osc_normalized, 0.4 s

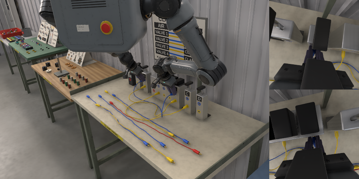R 400 -178 115, 34 -23 -91, -56 -83 0, 13. L 563 68 113, 44 -29 -85, -56 -83 0, 13. Base. Camera -850 -446 774, 83 34 -44, 33 -94 -9

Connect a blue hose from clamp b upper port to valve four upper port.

[-0.012, 0.002, 0.007, 0.007, 0.001, 0.001, 0.47, -0.006, 0.002, 0.008, -0.002, -0.004, 0.013, 0.47, -0.002, 0.001, 0.000]
